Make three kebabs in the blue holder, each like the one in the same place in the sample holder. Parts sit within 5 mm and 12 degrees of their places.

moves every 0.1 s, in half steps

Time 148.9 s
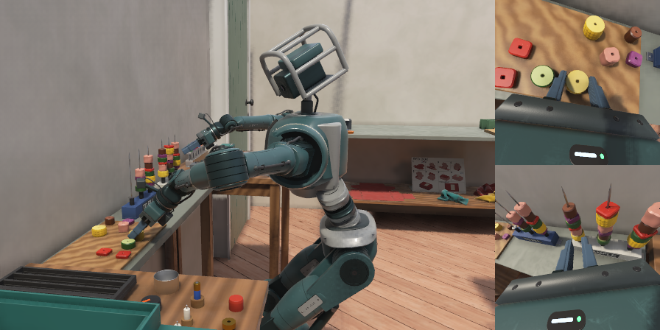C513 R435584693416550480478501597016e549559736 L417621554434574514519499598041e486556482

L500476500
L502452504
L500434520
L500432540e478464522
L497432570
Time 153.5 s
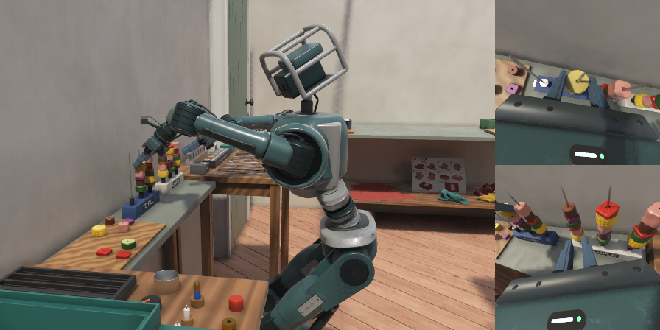C513 R435584693416550480478501597016e549559736 L404586632433572514519499598041e458536552

hold
hold
hold
L504498498
L523496494e505484492
L545494489
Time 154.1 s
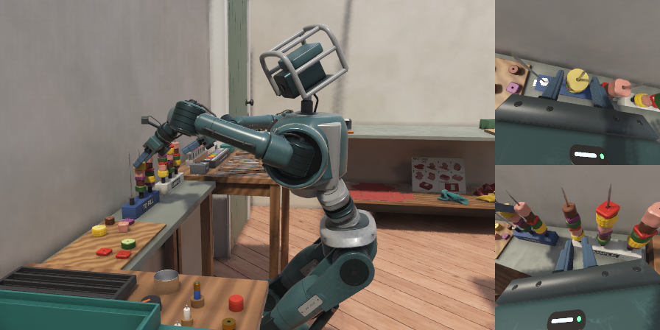C513 R435584693416550480478501597016e549559736 L405586632433572514519499598050e458535551

L565494479
L566498465
L547508439500498500500
L523520412
L505528392500496498500e512506403
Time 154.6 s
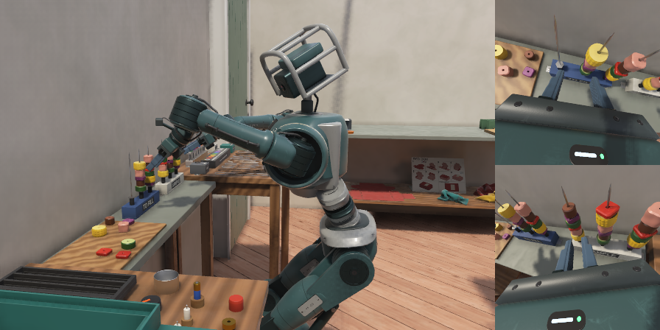C513 R435584693416550480478501597016e549559736 L418587619432572514519499598050e460532538

L498532381500496498500e519512393
L497532379498496500500e525518392
L495534377498496500500e532526391
L495534377e542530392
L497534379500496498500e549534397
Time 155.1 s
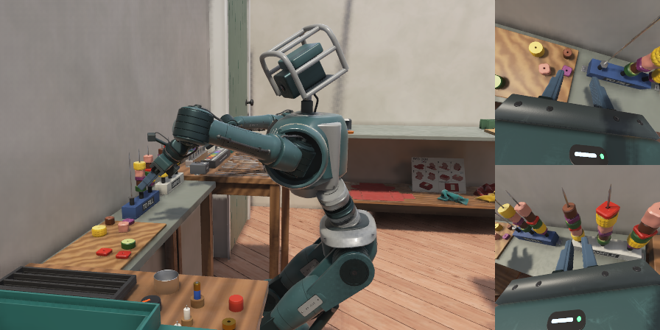C513 R435584693416550480478501597016e549559736 L417595588432573512516499599050e467537509

L499534379e559538402
L499534379500496500500e568538405
L497534379498496500500
L496532381498496500500
L497534379
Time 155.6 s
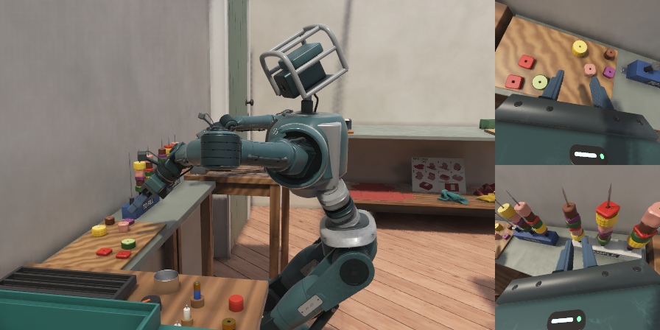C513 R435584693416550480478501597016e549559736 L416604556432573509513499599050e485548485

L499534379500496498500
L498534383
L499530395500496500500
L499524413
L499516438500498500500
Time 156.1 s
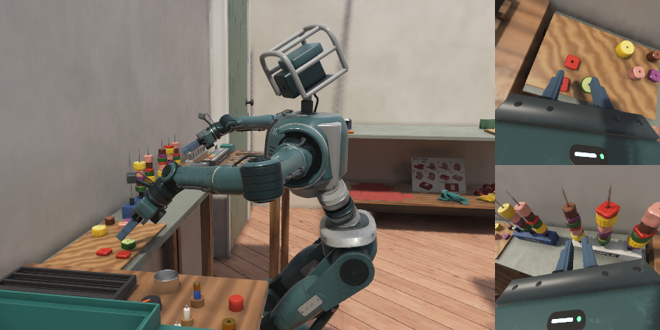C513 R435584693416550480478501597016e549559736 L416611528432573508510499600050e506560472

L498512462
L498508478
L499504490
L500500496
hold
